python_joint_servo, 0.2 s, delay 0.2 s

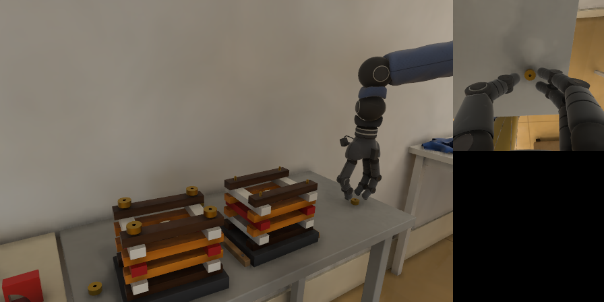R joints 115 80 -128 118 -76 -3 -119, 550 -565 43, 1 1 -100, -41 -91 -1, 31, tips 0 -28 176, 15 26 178, -15 26 178. Torso joints 632. Base. Camera 261 379 456, 63 -72 -31, -75 -66 2
arm.servo_j([2.004, 1.392, -2.235, 2.058, -1.321, -0.050, -2.085])
arm.gripper.move(0.031)
arm.move_thumb(0.000, -0.028, 0.176)
arm.move_index(0.015, 0.026, 0.178)
arm.move_middle(-0.015, 0.026, 0.178)
torso.move(0.632)
base.move(0.000, 0.000, 0.000)

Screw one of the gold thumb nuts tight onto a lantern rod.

arm.servo_j([1.988, 1.389, -2.239, 2.054, -1.302, -0.062, -2.084])
arm.gripper.move(0.030)
arm.move_thumb(0.000, -0.026, 0.176)
arm.move_index(0.015, 0.024, 0.178)
arm.move_middle(-0.015, 0.023, 0.178)
